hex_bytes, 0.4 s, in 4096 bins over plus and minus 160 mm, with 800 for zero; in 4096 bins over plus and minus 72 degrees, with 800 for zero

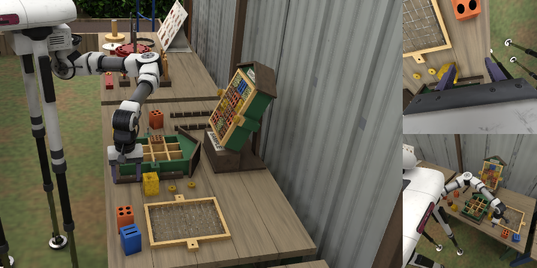R -205 850 1132, -1 100 1, -97 0 -26, 67. Base. Camera 1730, 3 51 86, 100 -6 0

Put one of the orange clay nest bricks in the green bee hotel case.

C088AE8258038017F263E800800800
